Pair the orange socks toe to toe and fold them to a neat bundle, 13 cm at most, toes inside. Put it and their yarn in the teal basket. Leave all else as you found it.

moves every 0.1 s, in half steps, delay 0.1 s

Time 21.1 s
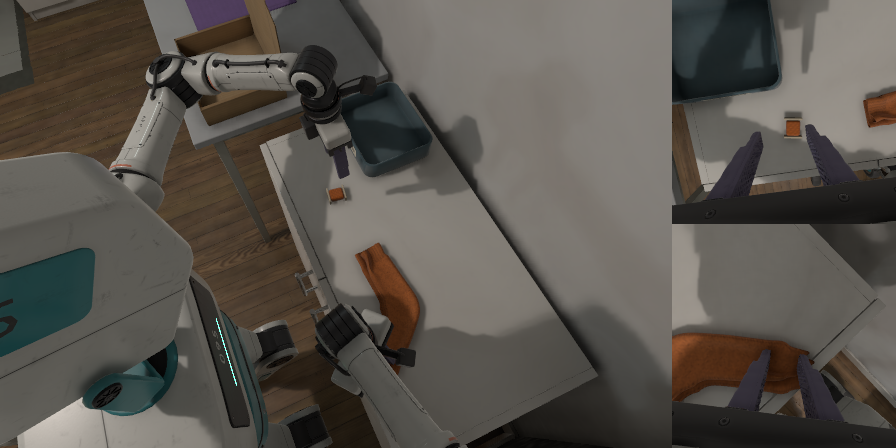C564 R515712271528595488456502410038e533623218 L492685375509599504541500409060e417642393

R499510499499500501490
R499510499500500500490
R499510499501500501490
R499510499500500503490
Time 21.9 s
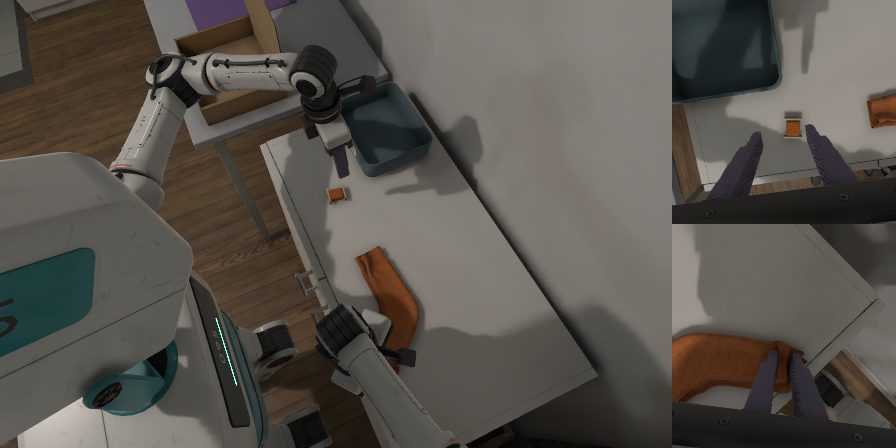C564 R515712271528595489456503410019e533623218 L492685375509599504541500409060e417642393

R500510497499500501491
R497510497499500501495
R497510497499500501495
R500510497499500501495
hold
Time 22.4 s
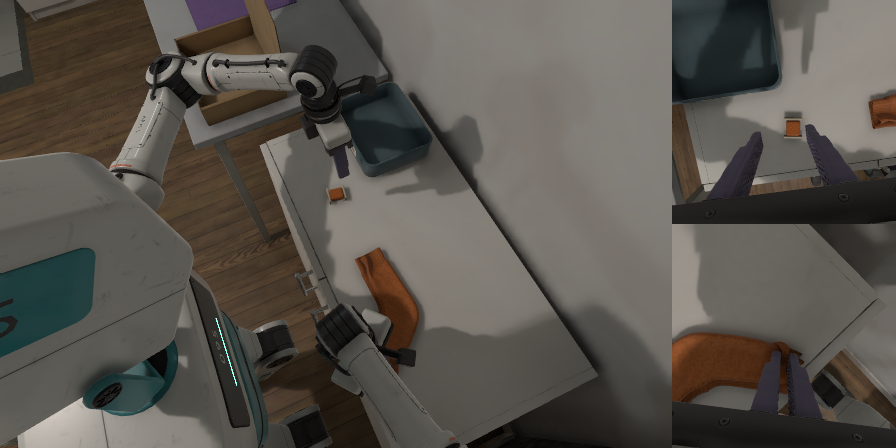C564 R515712271528595488456502410005e533623218 L492685375509599504541500409060e417642393

hold
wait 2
R500510497499500501490
hold
hold
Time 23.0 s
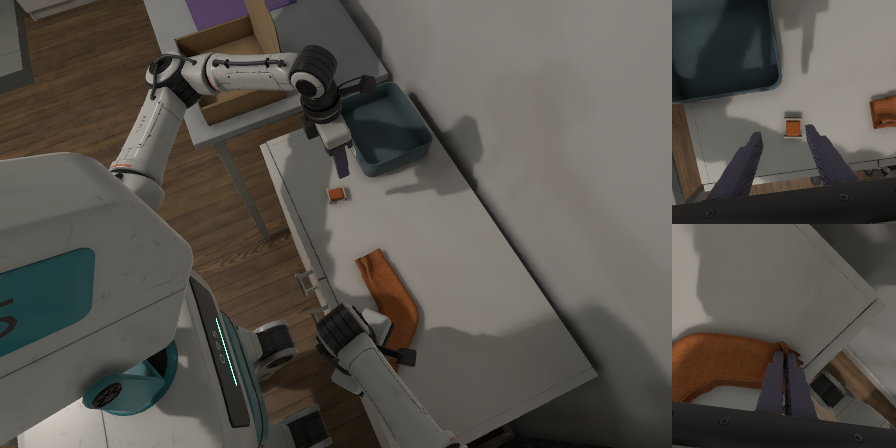C564 R515712271528595488455502410004e533623218 L492685375509599504541500409060e417642393

hold
R503488509494492503500
R509466522489484505500
R519452535483480505500
R521452543480474505500
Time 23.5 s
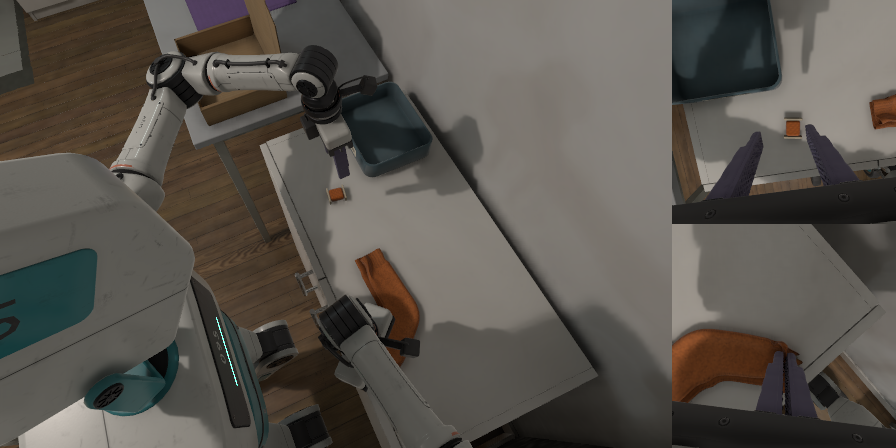C564 R516707274526595485463496407004e532621222 L492685375509599504541500409060e417642393

R527464549477470508500
R529476555476466509500
R528490556474466508500
R522502556476466506500
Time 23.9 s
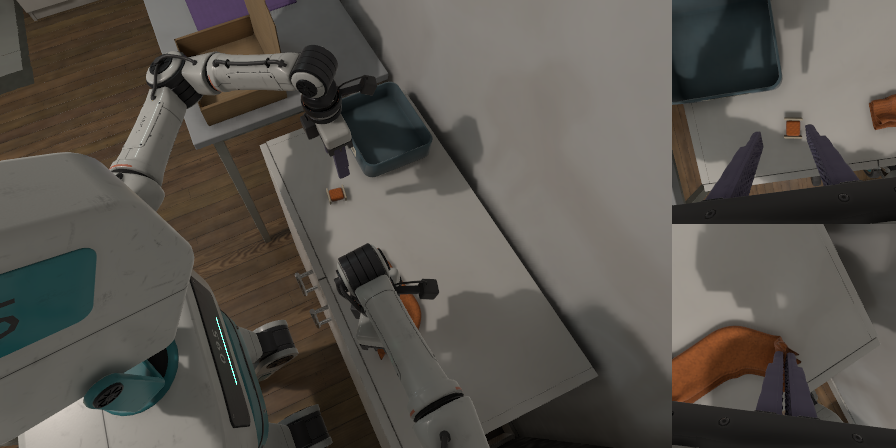C564 R522700285525593474485477404004e527621236 L492685375509599504541500409060e417642393

R514514553479470506500
R507522551483474505500
R501524545487478504500
R497522538490484501512
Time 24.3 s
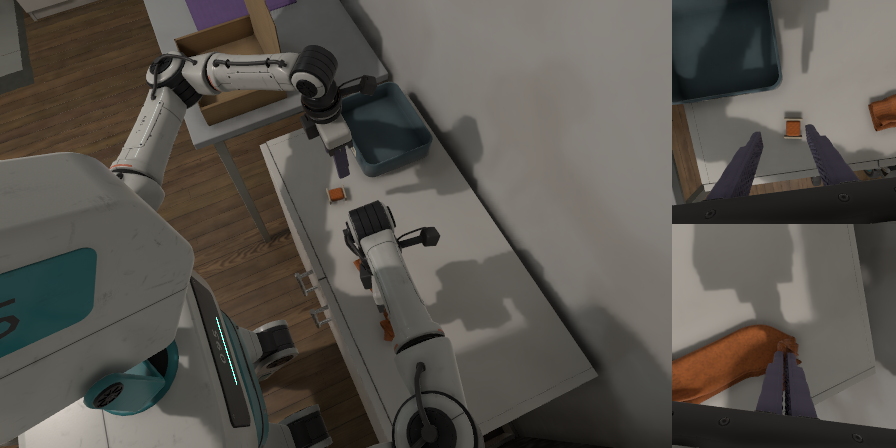C564 R525703297527589464506461408004e520626251 L492685375509599504541500409060e417642393

R498512530
R498502524500496500526
R497498520
R498498518
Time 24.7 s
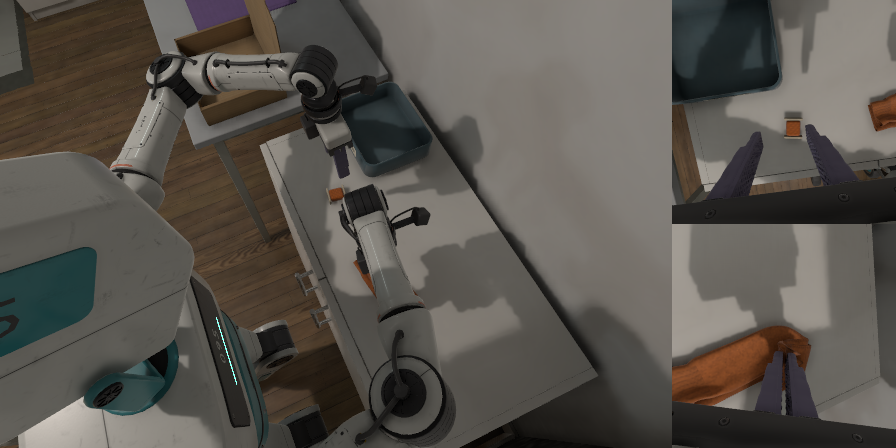C564 R524705303528588462512458410026e516628257 L492685375509599504541500409060e417642393

hold
R500500503
R500500500
hold
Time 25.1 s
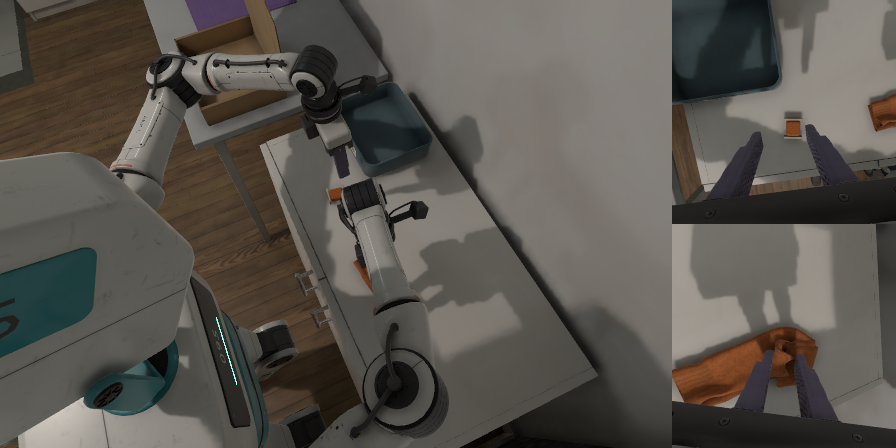C564 R524705305528588463512458410030e515629258 L492685375509599504541500409060e417642393

R501494501 L501500499
R501470504506500503500 L506502489
R504444504511500509500 L511504476
R528432495518498513500 L514506462499498501500
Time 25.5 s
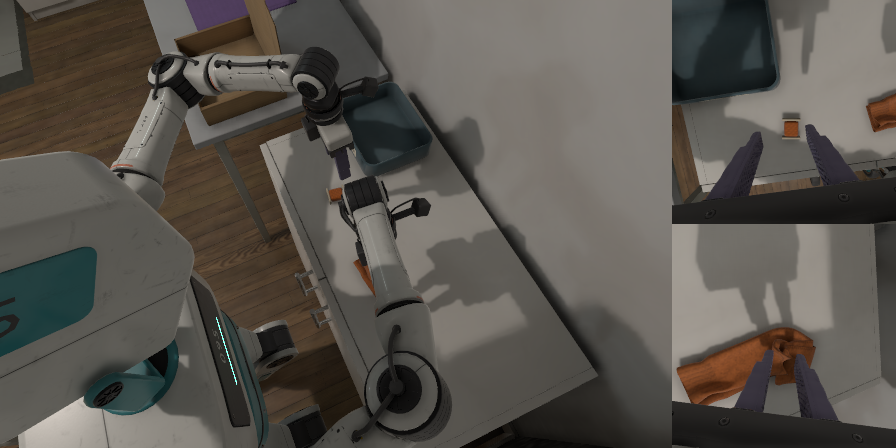C564 R524699306526591467513463408030e517625255 L493686373509599504541500409060e419642393

R558436486521498516504 L519508450497496500495
R587458473521498516500 L528514427496492501500
R602482465518498516506 L534518408493488504491
R609496461516498515500 L538520394491488505500
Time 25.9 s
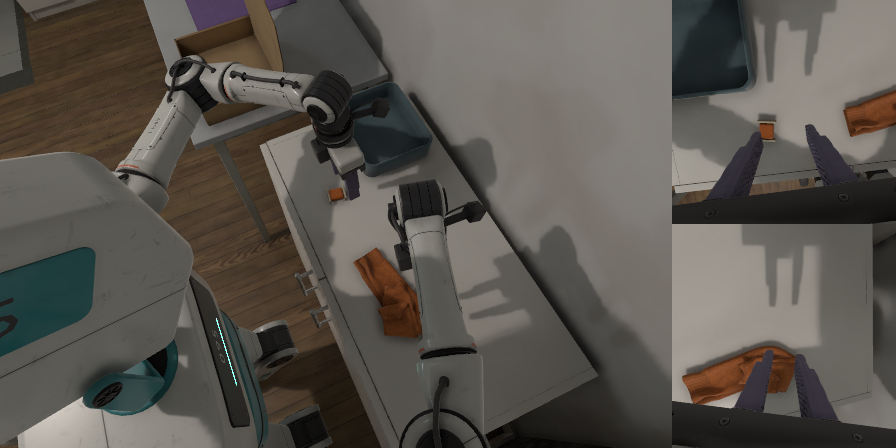C564 R541689301515597482519479404036e526622238 L499688358508600501546498411051e430644391

R607498460518498513500 L539522390490488504497
R606496461517498512500 L539530392490486504500e575512466
R606494461517498512504 L536540401491488503500
R595496466515498510500 L527548426493492501500
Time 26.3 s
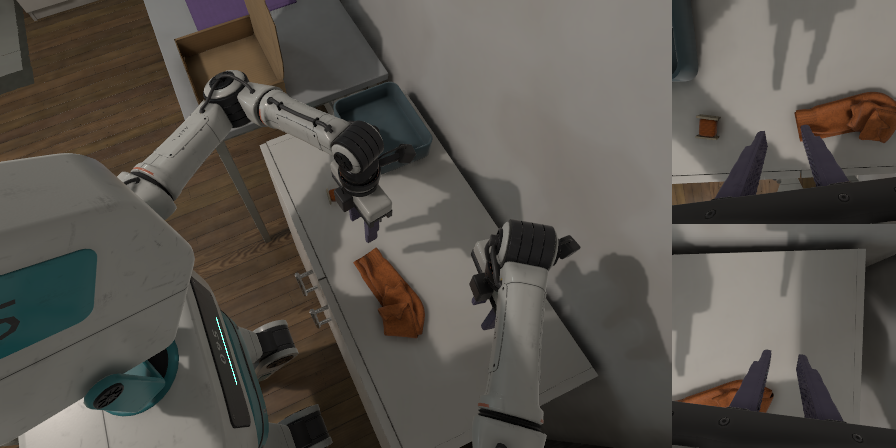C564 R565688292504600494522494403040e531626228 L507695335504600496555494417048e448647383

R576496473512500507500 L516550452
R542498486506500503500 L506532478
hold
L500502500
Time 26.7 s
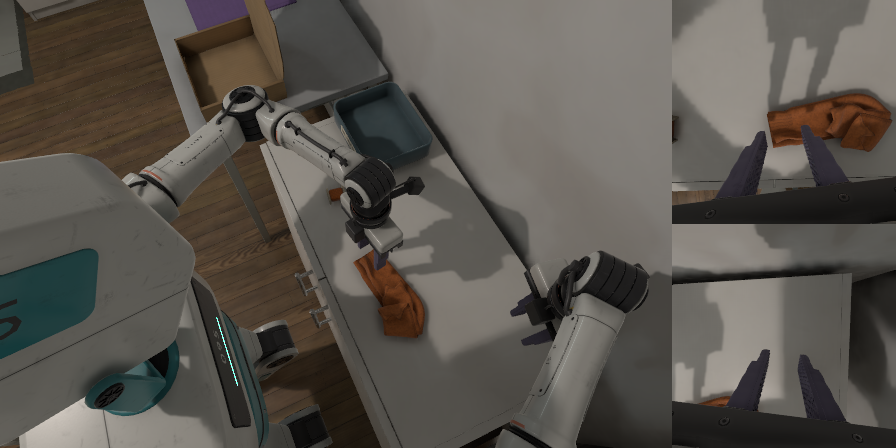C564 R575688288500600500522500402040e532627227 L509702328504600494556493418048e451650380

hold
L501502501
L500518503
L499536501500498500500
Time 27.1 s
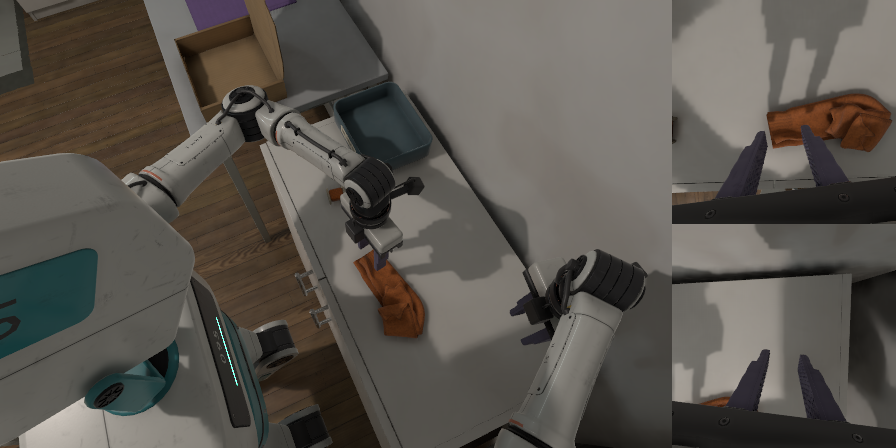C564 R575688288500600500522500402040e532627227 L510704328504600494556492417048e451651380

L499540501
L499534501
L500532500
L500530500
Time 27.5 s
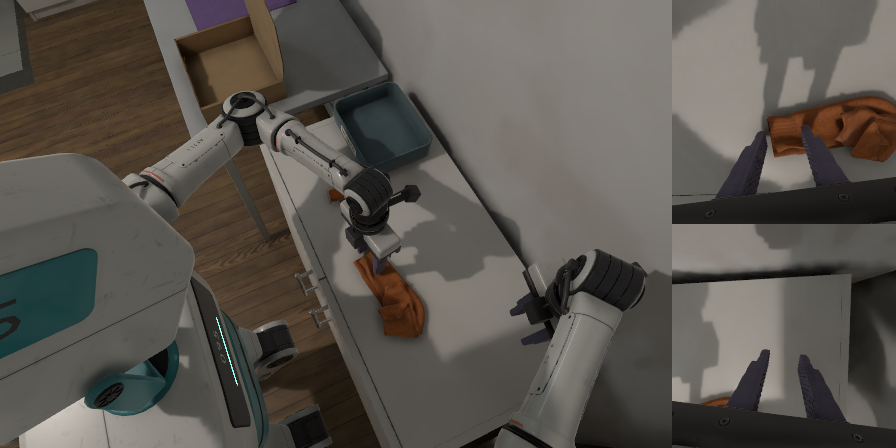C564 R575688288500600500522500402040e532627227 L509712328504600494557492418048e450655380

L500518500
hold
L500510500
hold
R501500501 L500508500500500500460
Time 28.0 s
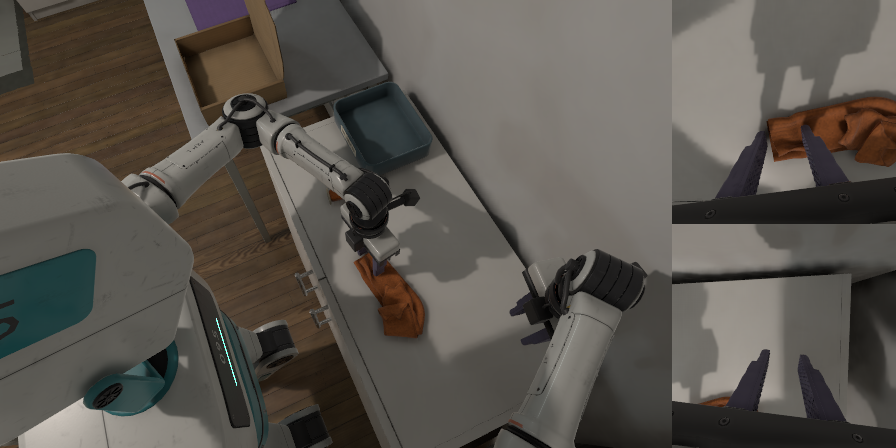C564 R575688288500600500522500402040e532627227 L509713328504600494557493418048e450656380

L500508500500500500460
L500508500497500500460
hold
hold
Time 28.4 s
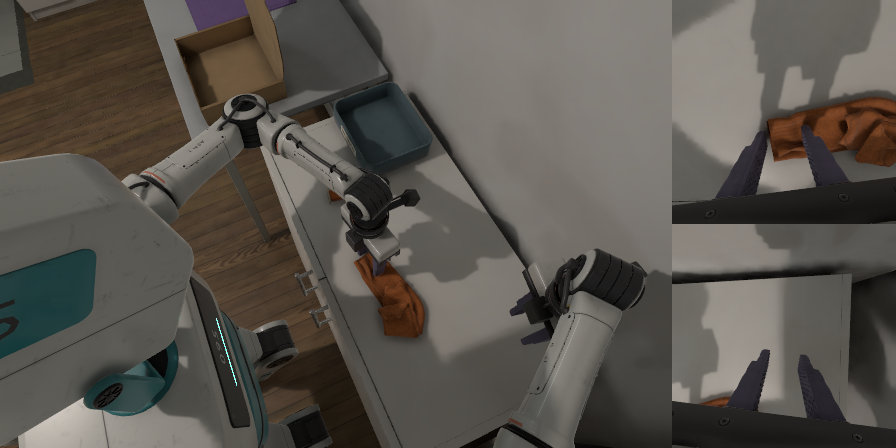C564 R575687289500600500522500402040e532627228 L509713329504600494557493418041e449656381

L499508501501500501490
L497510503503500503495
L499510499501502501490
L497510500501500501490
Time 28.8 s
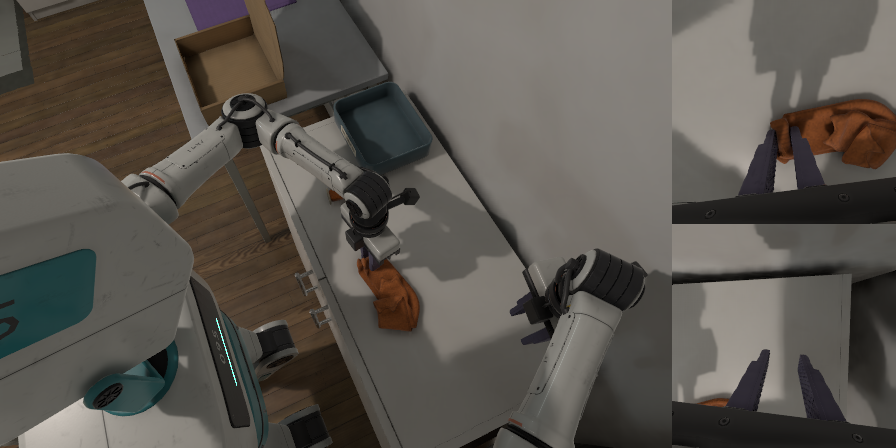C564 R575687289500600500522500402040e532627228 L510713328505600493557492418019e449656380

L497510500500500500490
hold
L499510501500500503495
L499510501500500503495
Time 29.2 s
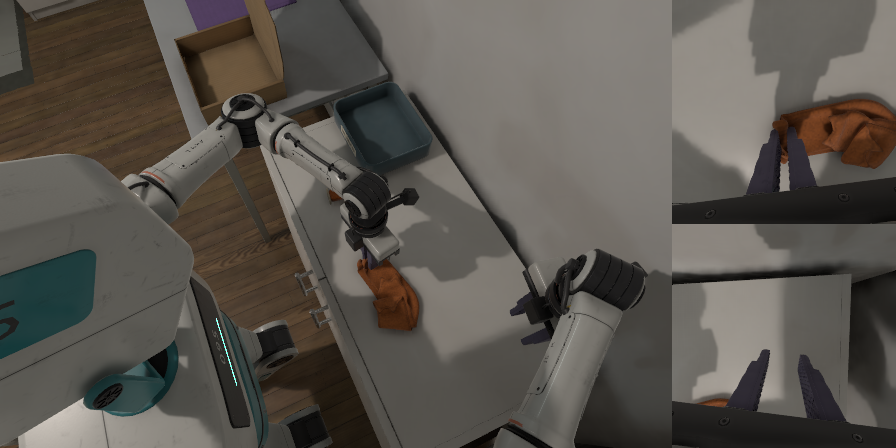C564 R575687289500600500522500402040e532627228 L510713328506600493556491418006e449656381

hold
L497510500501500501500
hold
hold
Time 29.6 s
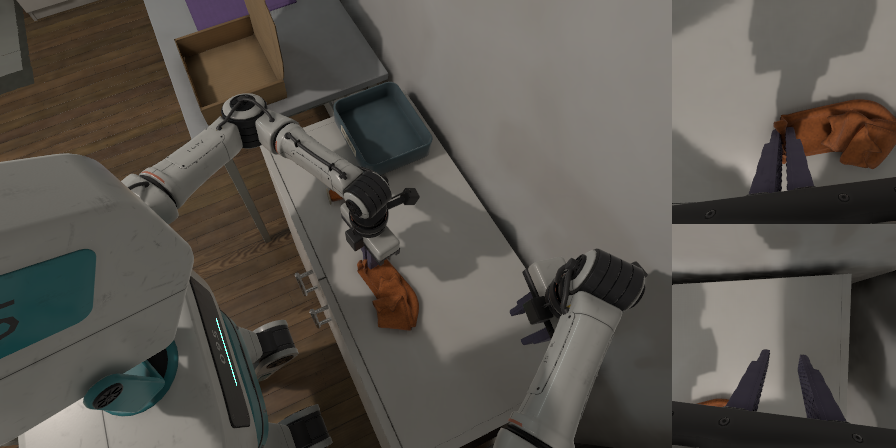C564 R575687289500600500522500402040e532627228 L510713328505600493557491418006e449656381

L500486492506506503500
L505462482511512506500
L512444472514516506500e555460465
L515440464517520506500e562442455
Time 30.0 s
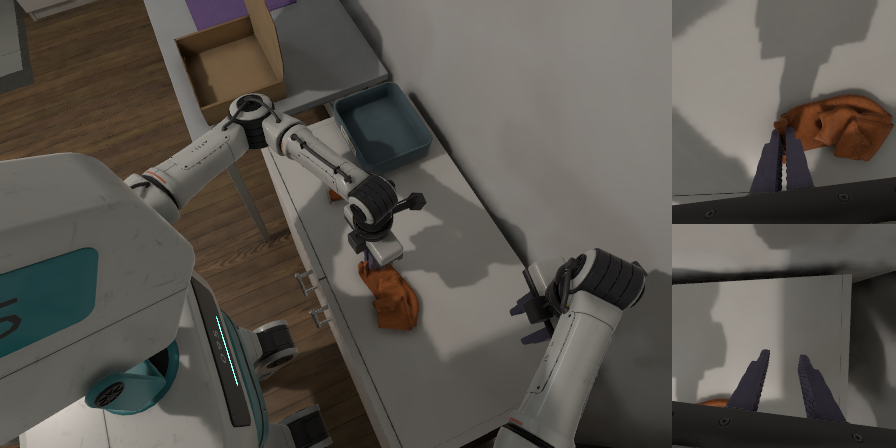C564 R575687289500600500522500402040e532627228 L511706325502600499550498414006e456651376

L518450455522526509500e571424442
Re500506503 L523466451527530511500e573418426
L524484447528532509500e568426412
L523498443527532508500e558436404
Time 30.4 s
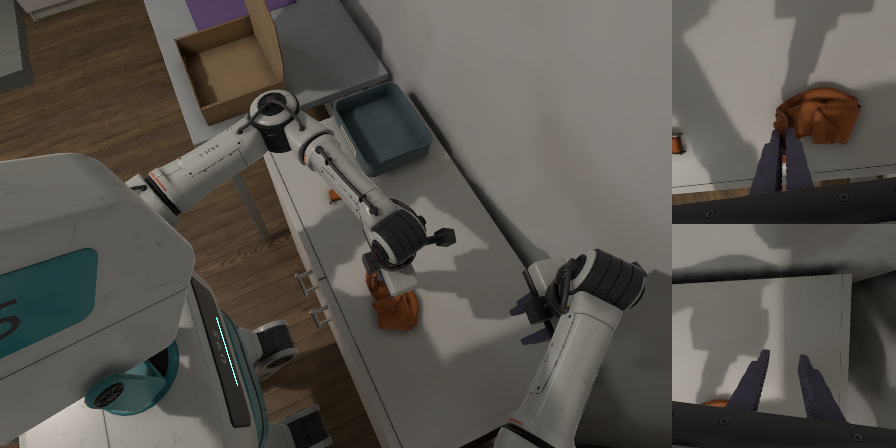C564 R575687289500600500522500402040e532627228 L516698314496598518530519406006e472635361

L519516447524528508500e545458411
L517524454518522508500e535488423
L514528459513516505500e528506436
L510528464510514502510
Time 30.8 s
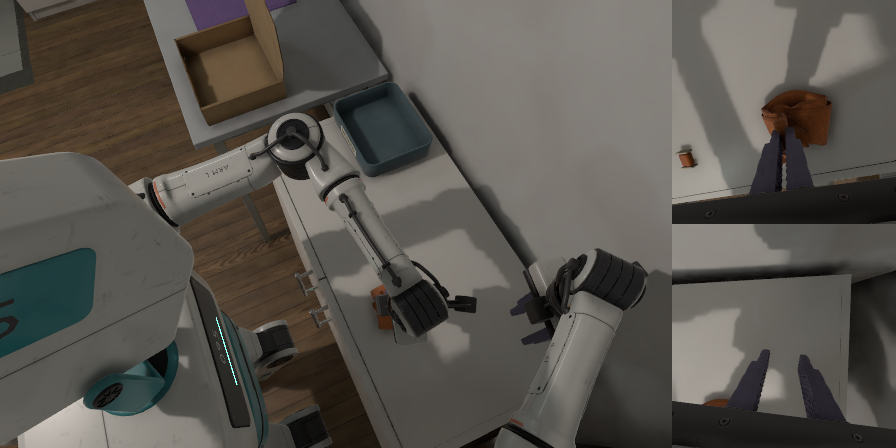C564 R575687289500600500522500402040e532627228 L520703304495594534512534407006e481631342

L505516470506508500500
L504502477501502501524
R500500500 L505498482
L505498482
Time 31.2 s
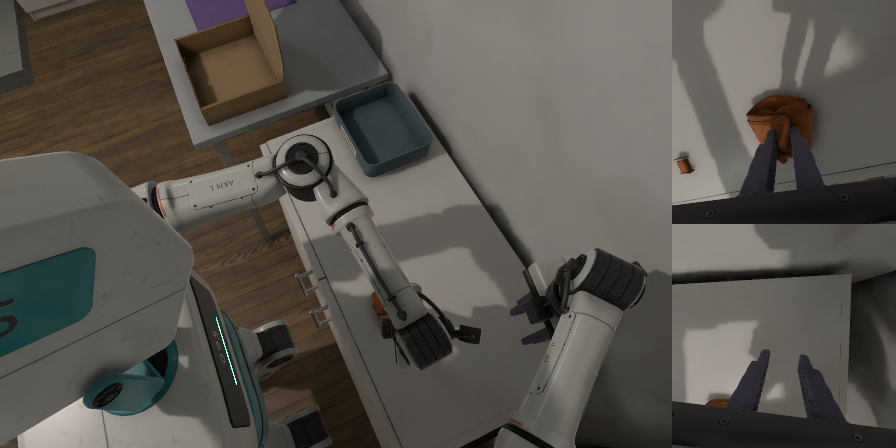C564 R575688289500600500522500402040e532627228 L521704298495593536509537407030e483632336

L503498489
hold
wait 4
L500498500
hold
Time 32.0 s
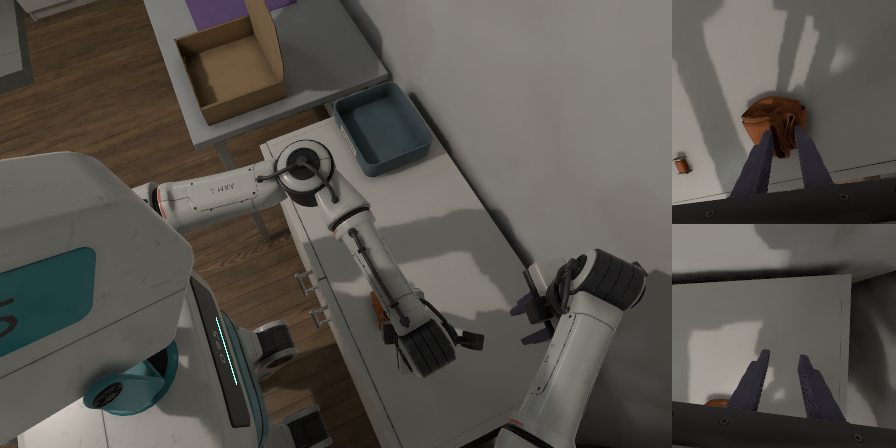C564 R575688289500600500522500402040e532627227 L521704297495593536509536407030e483632335

hold
hold
hold
L501504483
L504506466496500498503
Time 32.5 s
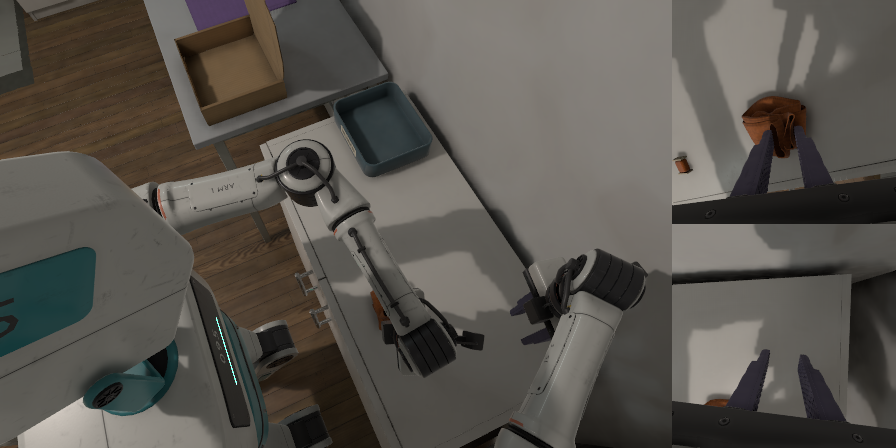C564 R575688289500600500522500402040e532627227 L521704296495593536509536407030e484632333

L506500459487492495500
L504486466480482494508
L502468482488464493500
L500456494500448492520e499476490
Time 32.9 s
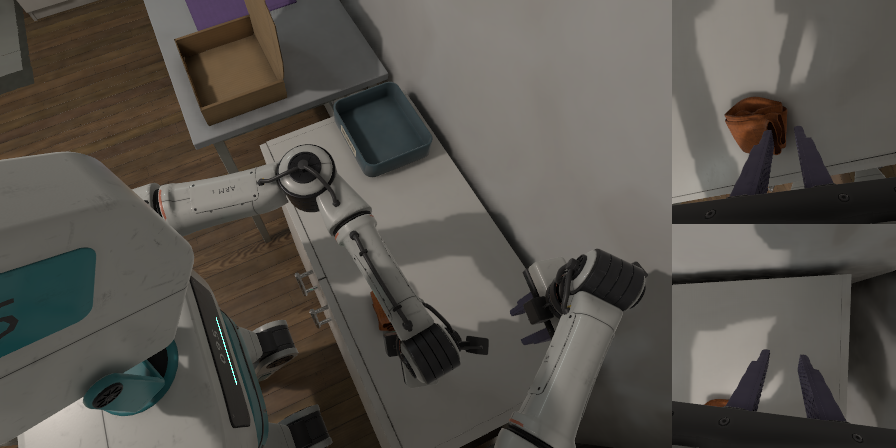C564 R575688289500600500522500402040e532627227 L522701289495596526524527407038e484632333

L500460508503438492500e497476497
L498474518499434490516e494486520
L498488524492432488500e490494539
L496496525489430485517
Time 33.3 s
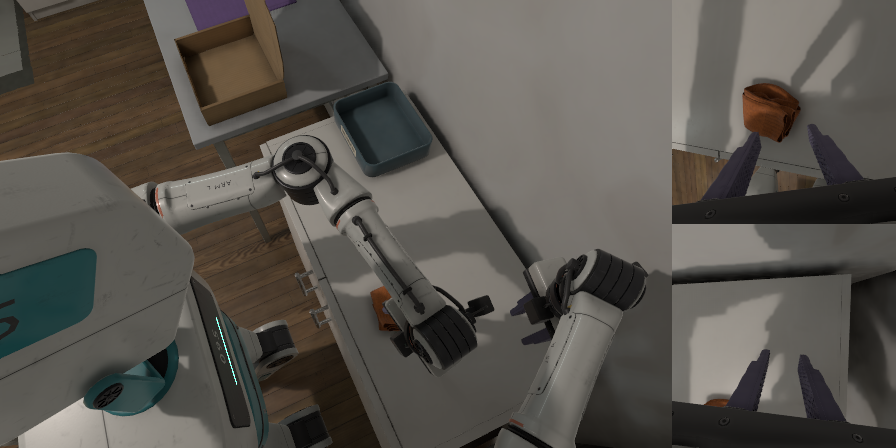C564 R575687289500600500522500402040e532627227 L522695292490597521567522430066e482628337

L498498527489430485500
L496500528489430485516
L496502531489428485500
L496504531488430487513
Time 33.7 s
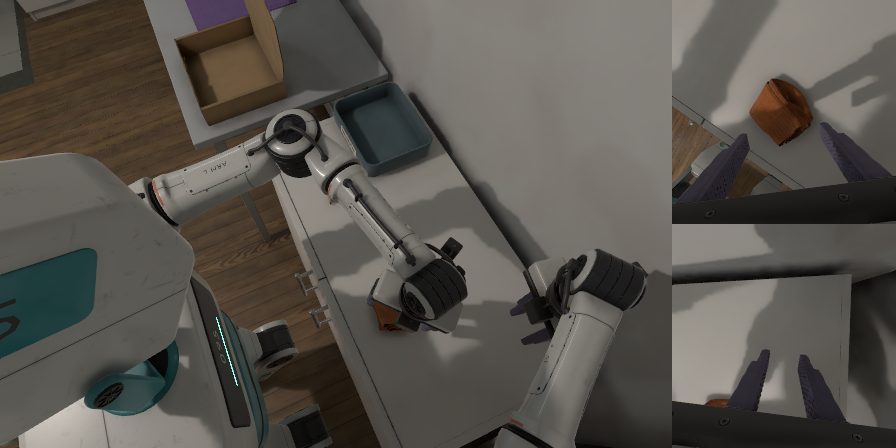C564 R575688289500600500522500402040e532627227 L521695298494599508596508474099e477629350

L496502528488436487500e470498556
L498502524492446488500
L500500514496468493500
hold
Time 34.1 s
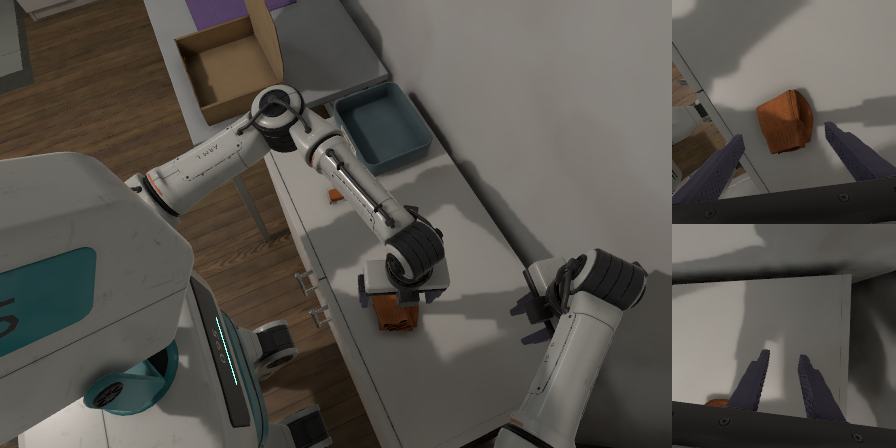C564 R575687289500600500522500402040e532627227 L520695303500600501599499512112e472629360

hold
hold
L503520500499500501503
L506540497
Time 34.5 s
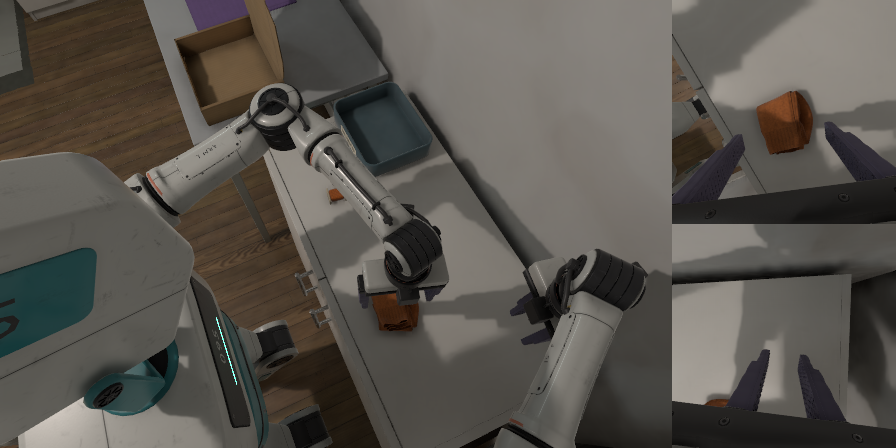C564 R575687288500600500522500402040e532627227 L521697303500600500599500513112e472630360

L506548497
L504544499
L501542499
L500540500
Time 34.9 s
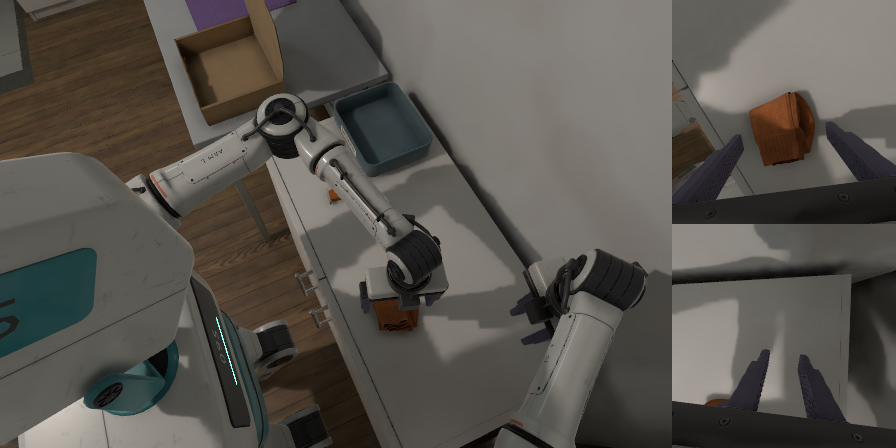C564 R575688289500600500522500402040e532627227 L522707303500600500599500513115e473636359

L499540501
L500536500
L500520500
L500506500
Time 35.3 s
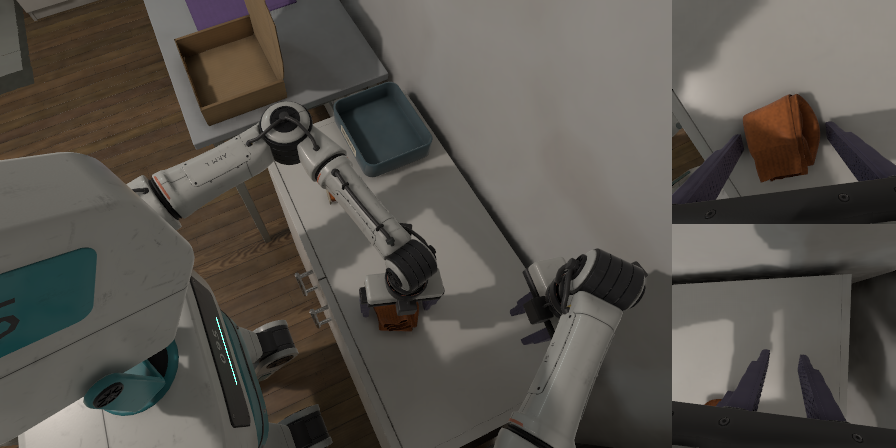C564 R575688289500600500522500402040e532627227 L522714303500600500599500513115e473640359

hold
L500500500500500500460
L500500500500500500460
L500500500500500500460
hold
L500500500500500500460
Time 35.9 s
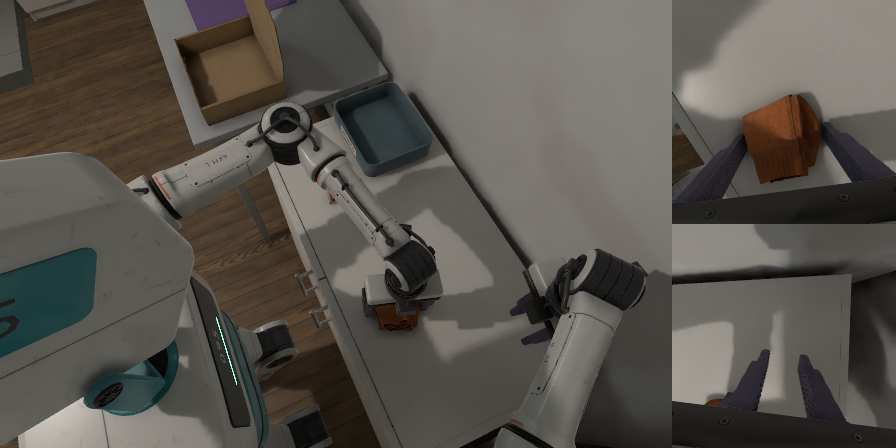C564 R575688289500600500522500402040e532627227 L522714303500600500599500513083e473640359

L500500500500500500460
L500500500500500500490
L500500500500500500490
L500500500500500500490
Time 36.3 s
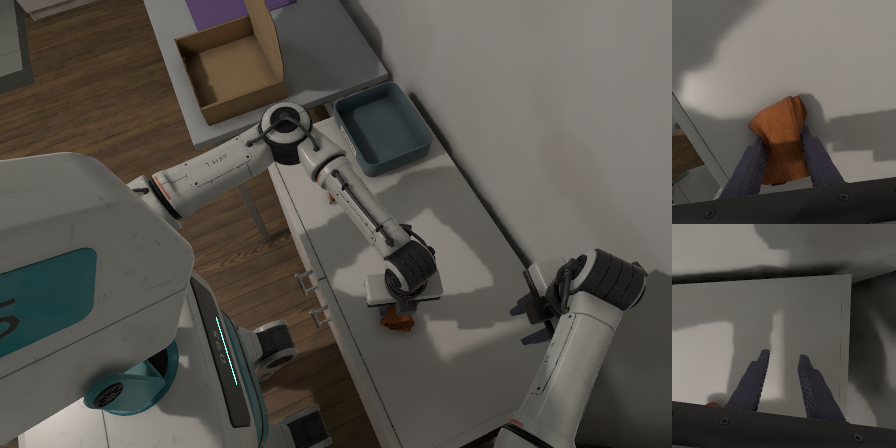C564 R575688289500600500522500402040e532627227 L522714303500600500599500513043e473640359

L500500500500500500490
L500500500500500500490
L500500500500500500490
L500500500500500500492
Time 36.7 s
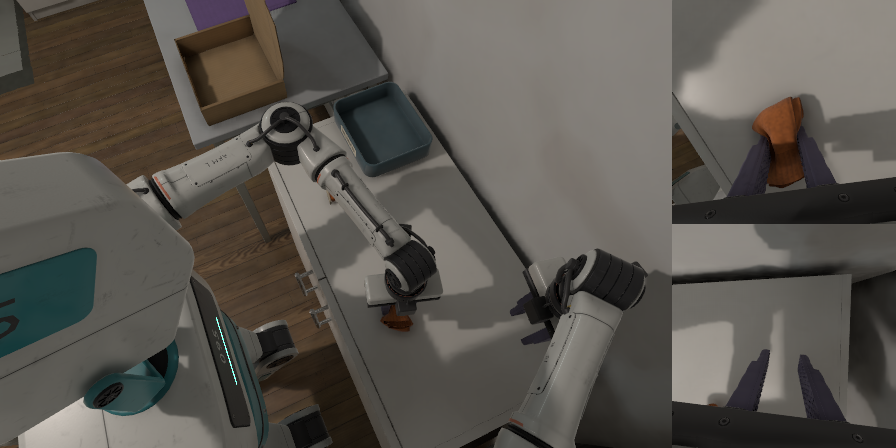C564 R575688289500600500522500402040e532627227 L522714303500600500599500513033e473640359

hold
L500500500500500500490
L500500500500500500490
L500500500500500500490
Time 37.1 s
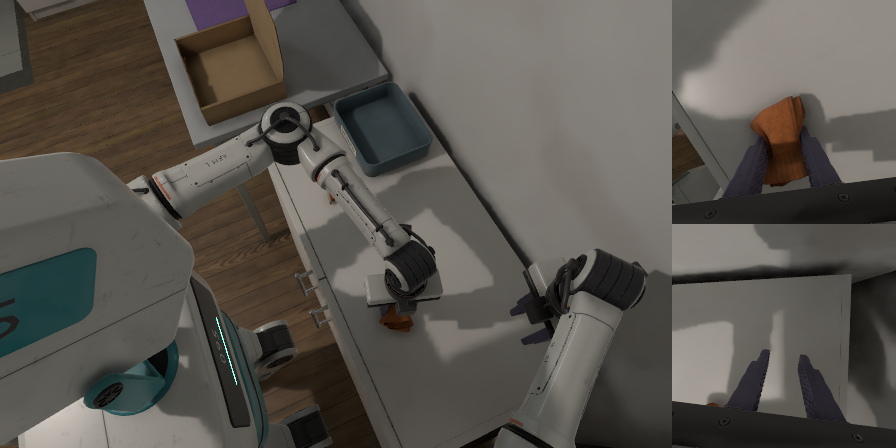C564 R575688289500600500522500402040e532627227 L522714303500600500599500513026e473640359

hold
hold
L500502500500500500496
hold
hold
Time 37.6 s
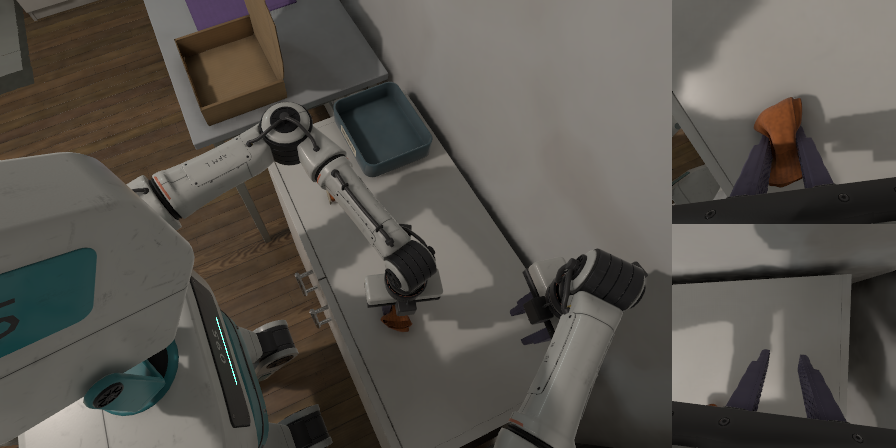C564 R575688289500600500522500402040e532627227 L522714303500600500599500513029e473640359

hold
hold
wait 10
L500470506500506500500
L501436513500510500500e494460505
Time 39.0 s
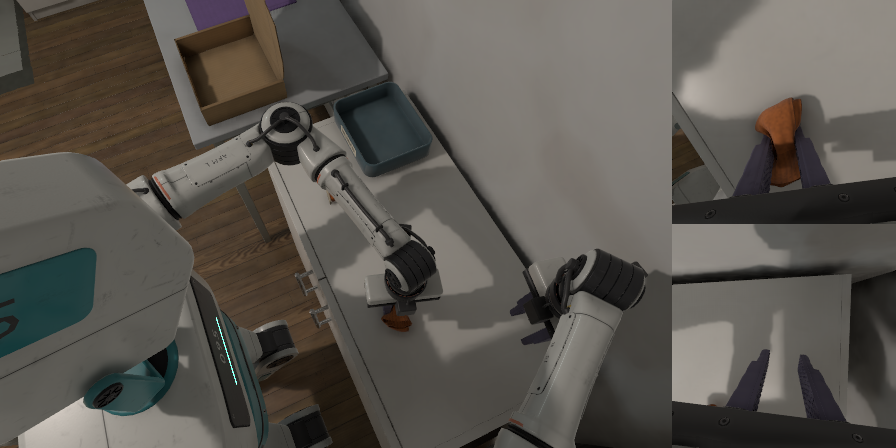C564 R575688289500600500522500402040e532627227 L522711303500600500599500511026e472639360

L501414521500512500500
L500410530500514503500
L500420552500524503500
L499438578500532500500
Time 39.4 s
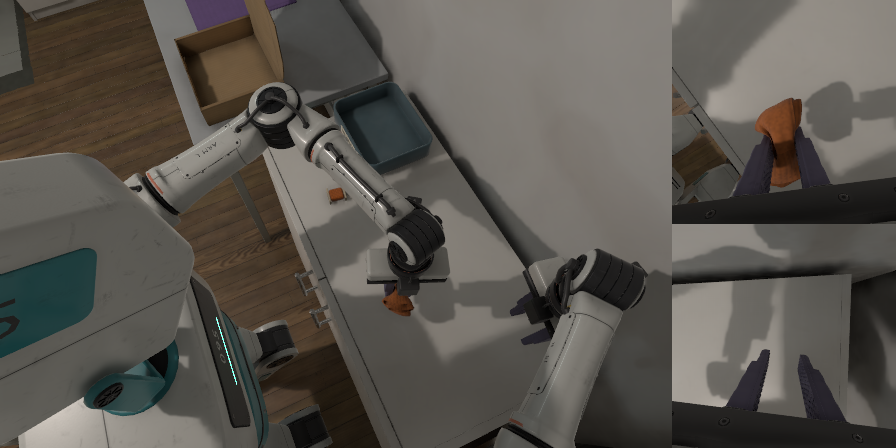C564 R575688288500600500522500402040e532627228 L522693311499600500600501498026e469629364

L498466603500538500500
L497488617501542501500
L499500622501542501500e452508548
L499504622500542500500e450504544
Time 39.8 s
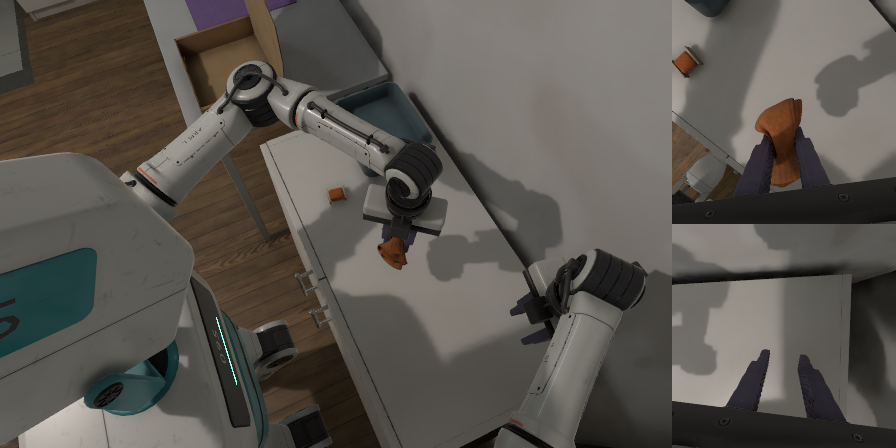C564 R575688289500600500522500402040e532627227 L521688335500600500595500468026e458630375

L497504623500542500500
L499502624501540501500
L497504623503542500500
L499504622501542499500
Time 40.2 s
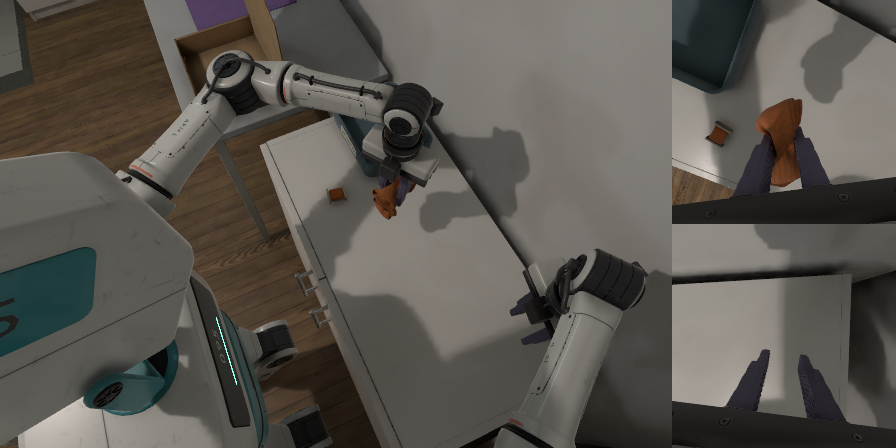C564 R575688289500600500522500402040e532627227 L520689362500600500580500440026e449632382

L499502622500542500500
L497502623503542500500e486498508
L497504623503542500500e494498503
L500502620503542500500e506496495
